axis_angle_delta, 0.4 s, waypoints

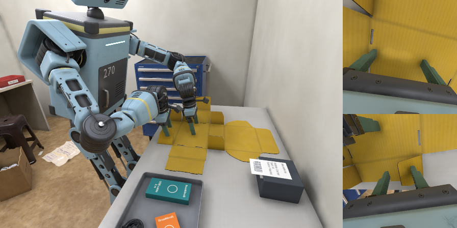R 367 -59 53, 14 22 -96, 6 -97 -22, 52. L 481 52 17, 21 0 -98, 0 -100 0, 110. Base. Camera 595 -809 518, -24 87 -44, 97 25 -5

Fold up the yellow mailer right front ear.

right position: 0.1 0.5 -2.9; rotation: 0.99 0.03 0.12 3.1; gripper: 5.2
left position: -0.1 0.0 -1.1; rotation: 0.23 0.97 0.13 0.4; gripper: 11.0
base: 0.0 0.0 0.0
